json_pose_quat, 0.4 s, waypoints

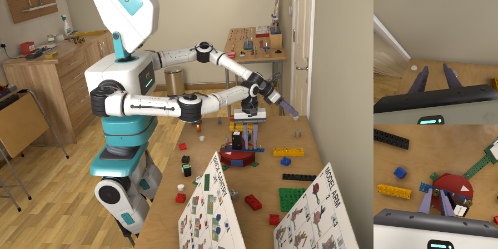R 560 -1 870, 0 0 -100, -100 -4 0, 24. L 760 280 903, 68 19 -71, 26 -96 0, 49. Base. Camera 588 -1322 1607, -20 88 -42, 98 17 -10
{"right": {"position": [0.560, -0.001, 0.870], "rotation": [0.002, -0.722, 0.692, 0.000], "gripper": 0.024}, "left": {"position": [0.760, 0.280, 0.903], "rotation": [0.053, -0.915, -0.122, -0.380], "gripper": 0.049}, "base": [0.000, 0.000, 0.000]}

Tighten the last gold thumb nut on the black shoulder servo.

{"right": {"position": [0.560, -0.002, 0.870], "rotation": [0.002, -0.689, 0.725, 0.000], "gripper": 0.000}, "left": {"position": [0.760, 0.279, 0.903]}}
